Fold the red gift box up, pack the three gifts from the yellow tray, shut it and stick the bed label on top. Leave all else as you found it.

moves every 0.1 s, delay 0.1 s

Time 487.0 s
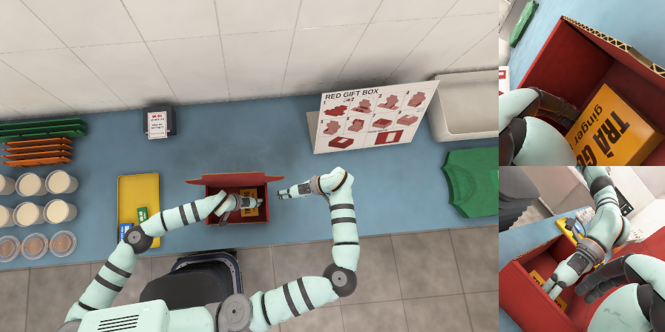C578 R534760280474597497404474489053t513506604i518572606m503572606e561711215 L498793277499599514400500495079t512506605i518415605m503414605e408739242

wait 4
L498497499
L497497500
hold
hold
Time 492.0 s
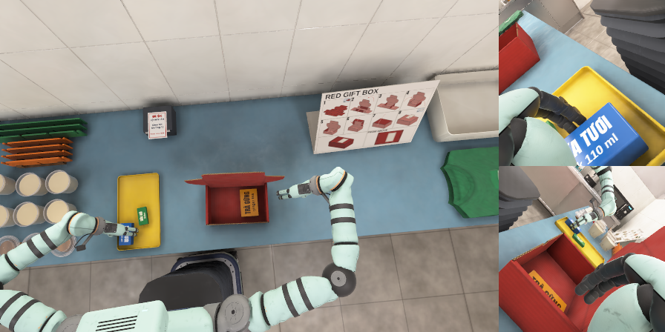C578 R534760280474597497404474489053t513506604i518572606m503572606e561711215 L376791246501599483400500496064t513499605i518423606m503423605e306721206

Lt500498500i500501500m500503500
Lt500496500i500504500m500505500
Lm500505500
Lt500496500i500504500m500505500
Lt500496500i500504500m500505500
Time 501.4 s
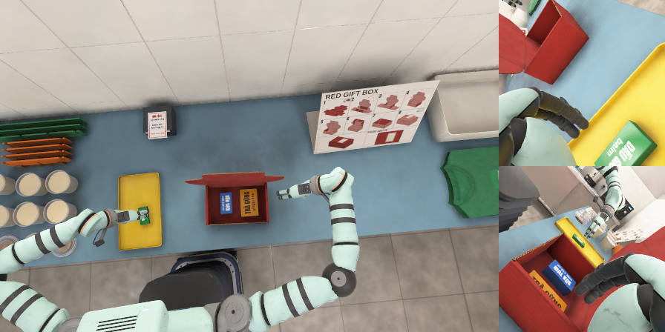C578 R534760280474597497404474489053t513506604i518572606m503572606e561711215 L391783264497599513402500479052t513493604i518429605m503428605e312717215

L500523499
L499512498
hold
hold
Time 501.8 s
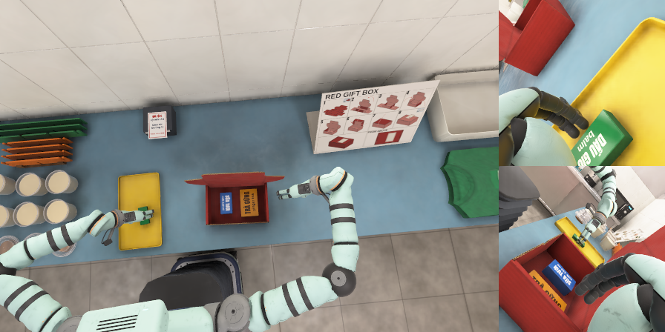C578 R534760280474597497404474489053t513506604i518572606m503572606e561711215 L391793264497599513402500478052t513493604i518429605m503428605e313723218

Lt500497500i500502500m500503500
Lt500495500i500505500m500505500
L500499500m500505500
Lt500495500i500505500m500505500
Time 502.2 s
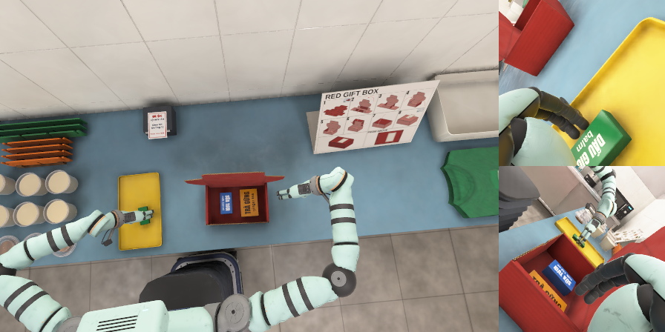C578 R534760280474597497404474489053t513506604i518572606m503572606e561711215 L391793264497599513402500478048t513491604i518430605m503430605e313723217

Lt500496500i500505500m500505500
Lt500496500i500505500m500505500
Lt500496500i500505500m500505500
Lt500496500i500506500m500505500
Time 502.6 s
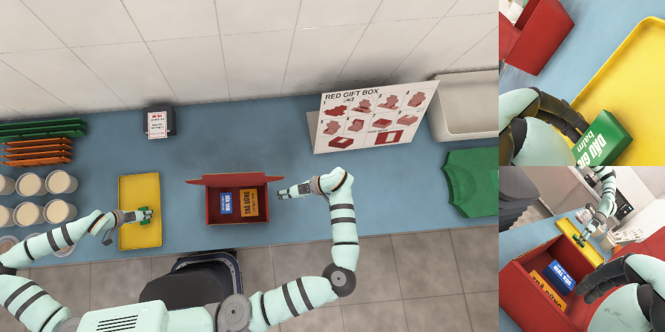C578 R534760280474597497404474489053t513506604i518572606m503572606e561711215 L392793264497599513402500478037t513486605i518437605m503437605e313723218

Lt500501500i500506500m500505500
Lt500497500i500502500m500501500
Lt500491498i500504498m500501499
Lt501484497i500506498m500501499
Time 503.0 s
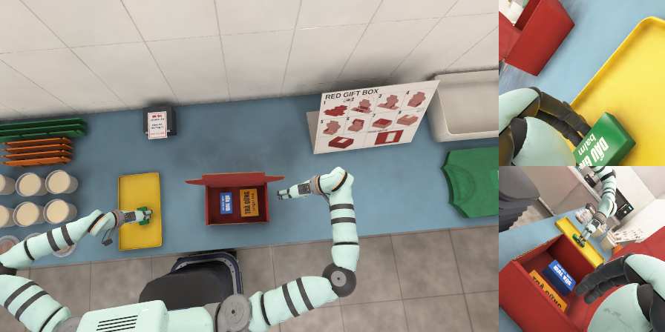C578 R534760280474597497404474489053t513506604i518572606m503572606e561711215 L392793264497599513402500478034t513487605i518441606m503440605e313723218

L499495498i500507498m500503499
L499477499t501486497i499509498m500505498
L500461499
L500471498m500505499
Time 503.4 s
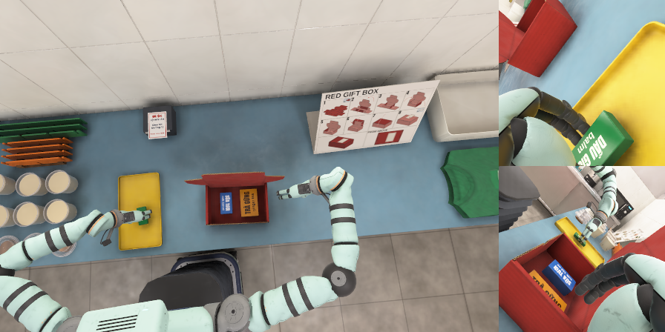C578 R534760280474597497404474489053t513506604i518572606m503572606e561712215 L391789264497599513402500478032t513484604i518440605m503439605e312721217

L500489498
hold
hold
hold
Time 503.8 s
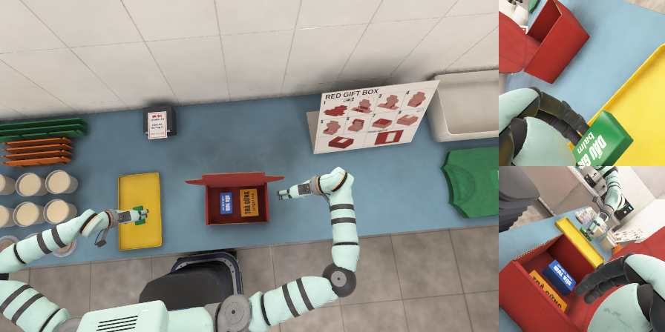C578 R534760280474597497404474489053t513506604i518572606m503572606e561712215 L392782264497599513402500478031t513483604i517440605m503439605e312717215

hold
hold
Le499510500
Le498518499
L499499500e497520498
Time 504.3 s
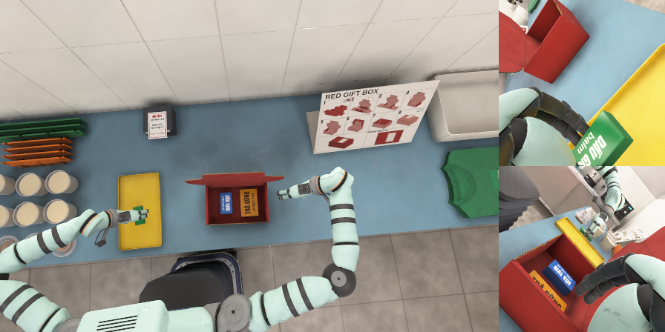C578 R534760280474597497404474489053t513506604i518572606m503572606e561711215 L392782264497599513402500478031t513483604i517440605m503439605e311719215

L503483500e500508501
L510458500501501500500e504489505
L525455502500504500500
L543471504500506500500
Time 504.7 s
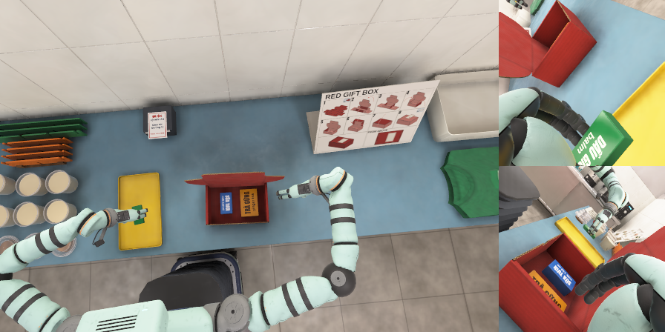C578 R534760280474597497404474489053t513506604i518572606m503572606e561711215 L393773264497599514402500479031t513483604i517440605m503439605e311721215

L555487506500507500500
L562495507500508499500
L565498507500506499500e552503543
L565498506501504499500e555502537
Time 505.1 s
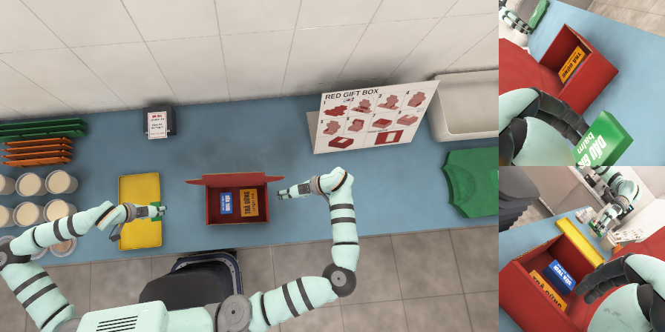C578 R534760280474597497404474489053t513506604i518572606m503572606e561711215 L417766267498599513401500489031t513483604i517440605m503439605e327721233

L565498506e557507531
L564498506501501499500
L565499506
L565499507501501499500
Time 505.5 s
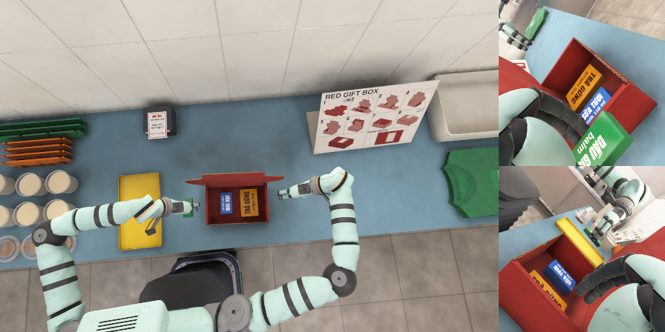C578 R534760280474597497404474489053t513506604i518572606m503572606e561711215 L446766270499599513400499493031t513483604i517440605m503439605e352722247

L565499508
L565499507
L563500506502501499500e568498494
L561501507
